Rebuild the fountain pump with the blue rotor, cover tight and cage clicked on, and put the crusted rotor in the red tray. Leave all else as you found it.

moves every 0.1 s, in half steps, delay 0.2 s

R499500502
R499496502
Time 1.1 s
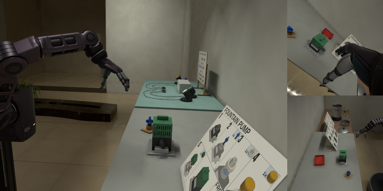C512 R470540467500600500600500496080t513490603i518589604m503590605r489590602l476588586e393511430

R499488504e500490500
R499476504e500478500
R497466503e499464497
R497456501e499456497
R497446501e500452500
R499440502e501452504
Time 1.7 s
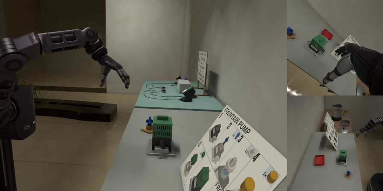C512 R470535467500600500600500497080t513490603i518589604m503590605r489590602l476588586e393505430

R499444504e501454504
R499450502e499454502
R499456502e501454498
R499452502e501452498
R499452502e501452498
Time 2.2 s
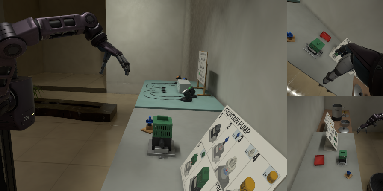C512 R470522467500600500600500497080t513490603i518589604m503590605r489590602l476588586e393494430

R497452501e498452499
R497452501e498454499
R497454503e500456500
R499456504e501456498
R499456504e501454498
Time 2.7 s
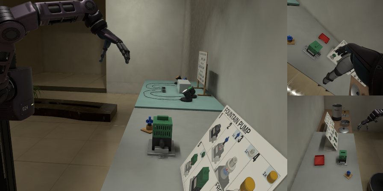C512 R470511467500600500600500497080t513490603i518589604m503590605r489590602l476588586e393483430

R499454502e501452498
R499450502e500452500
R499452502e500452500
R499452504e500454500
R499454504e500454500
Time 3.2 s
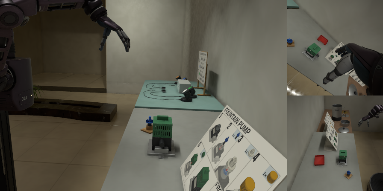C512 R470500467500600500600500497080t513490603i518589604m503590605r489590602l476588586e393471430

R497454503e501454498
R497454501e499452497
R497458501e499454496
R499468502e499458496
R499480504e501474498
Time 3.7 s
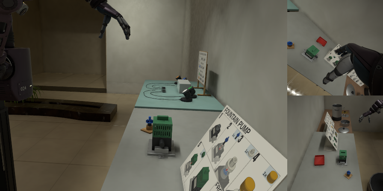C512 R470489467500600500600500496080t513490603i518589604m503590605r489590602l476588586e393460430

hold
hold
hold
B503500500
B511501500
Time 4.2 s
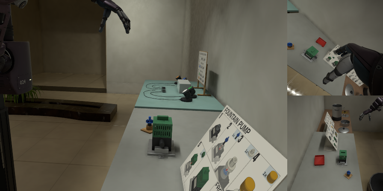C512 R470486467500600500600501496080t513490603i518589604m503590605r489590602l476588586e393457430

B522503500
B533505500
B542506500
B550507500
B557508500
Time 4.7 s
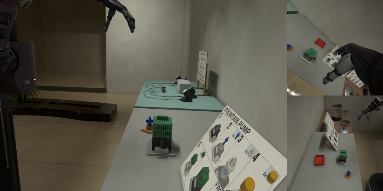C512 R479485468500600500600500496080t513490603i518589604m503590605r489590602l476588586e405457431

B563508500
B565508500
B568509501
B568510501
B566509500
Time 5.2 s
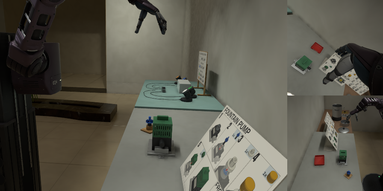C512 R510485471500600500600500497080t513490603i518589604m503590605r489590602l476588586e437457434

B562508500
B557507500
B550507500
B541506500
B532504500
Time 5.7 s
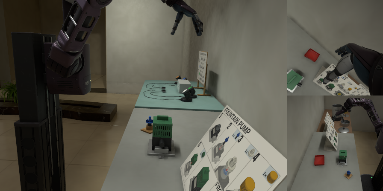C512 R543486474499600500600501497080t513490603i518589604m503590605r489590602l476588586e468457437

B521503500
B511501500
hold
hold
hold
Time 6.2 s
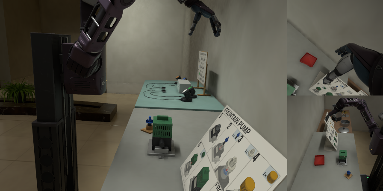C512 R556486476499600500600501497080t513490603i518589604m503590605r489590602l476588586e477457438

hold
hold
hold
Ri501500500r500489501l500497502
Rm501500500r500467495l501480506
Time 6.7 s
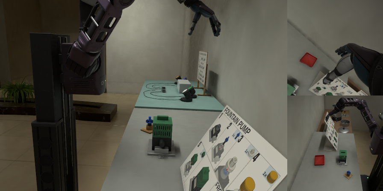C512 R555486476499600500600501497080t513490603i518589604m503590605r489590602l476588586e478457438

Ri502500500m502500500r501449473l505453495
Rr502457459l506449471
Rr502479460l504468461
Rr501496478l501491472
Rr500500492l500501487
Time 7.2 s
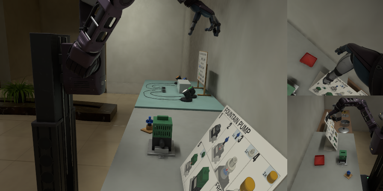C512 R555485476500600500600500497080t513490603i520589604m505590605r491535570l482534572e478457438

Rr500500498
R498500506502500501500
R497504514508500503500
R497512527518500504500
R493520544529500508500e507510492
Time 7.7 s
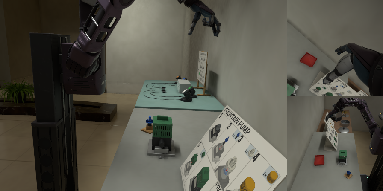C512 R555486476499600501600501497080t513489603i520589604m505590605r492534556l482533551e478457438

R490526560542500512500e510512491
R487528576555502519500e513516487
R485526588569506526500e519524483
R480518595580510532500e520528479
R479506598590516539500e523534476
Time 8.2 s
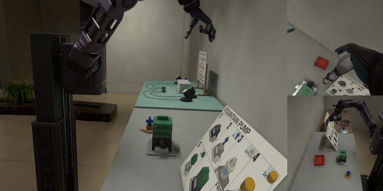C512 R553491490489594532599512498080t513489603i520589604m505590605r492534556l482533551e481460436

R479492597597522550500e524538474
R485478588603530563500e524542472
R497468571606538573500e523546470
R513462549608546586500e522550467
R530464523608552598500e521552469
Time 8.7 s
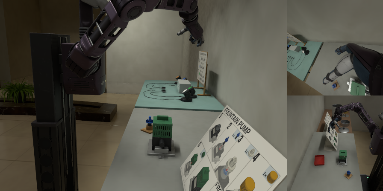C512 R548488514474536590586551505080t513489603i520589604m505590605r492534556l482533551e487469431

R549478498608556611500e519556469
R564504473603558618500e517558468
R571538455596560626500
R569574441589562634500
R556608435582562638500
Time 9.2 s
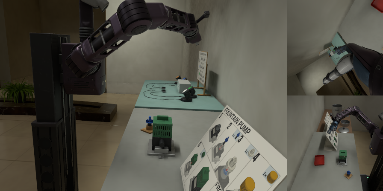C512 R560481515528451582530586541080t513489603i520589604m505590605r492534556l482533551e491482424

R534638438573560639500e503552473
R505660442564560640500e500550475
R474672453554556637500e500550477
R443670463545552634500e497546478
R414662473536548629500e495542479
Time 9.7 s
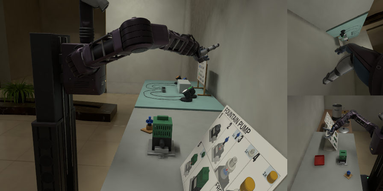C512 R572513498597498524480545587080t513489603i520589604m505590605r492534556l482533551e492495417

R395642481528544622500e492538480
R381620489520538613500e491534482
R382594493514532600500e491530484
R385570496509524590500e492526487
R397548498506520576500e493526489
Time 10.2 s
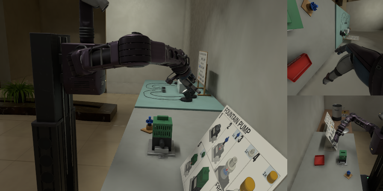C512 R548551491557582501493503600080t513489603i520589604m505590605r492534556l482533551e490504412

R411532501504514563500e496518494
R430522501502510549500e496514494
R449512501501506534500e497510497
R470506502499504521500
hold
